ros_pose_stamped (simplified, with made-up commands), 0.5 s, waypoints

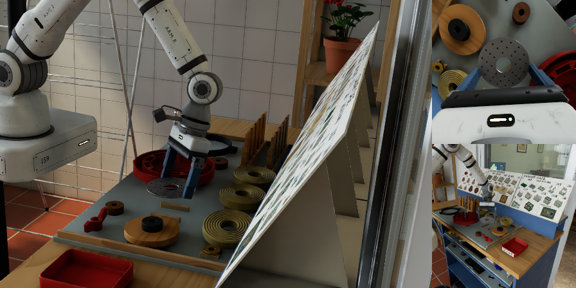R 542 -34 83, -16 -22 -96, -81 59 -1, 108. Base. Camera 1111 -1098 604, -39 86 -33, 90 43 6
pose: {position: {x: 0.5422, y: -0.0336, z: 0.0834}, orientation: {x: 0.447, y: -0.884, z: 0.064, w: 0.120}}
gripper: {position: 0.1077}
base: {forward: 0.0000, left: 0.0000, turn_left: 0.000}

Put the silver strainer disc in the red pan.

pose: {position: {x: 0.4870, y: 0.0765, z: 0.2332}, orientation: {x: 0.448, y: -0.883, z: 0.067, w: 0.125}}
gripper: {position: 0.0960}
base: {forward: 0.0001, left: 0.0000, turn_left: 0.000}
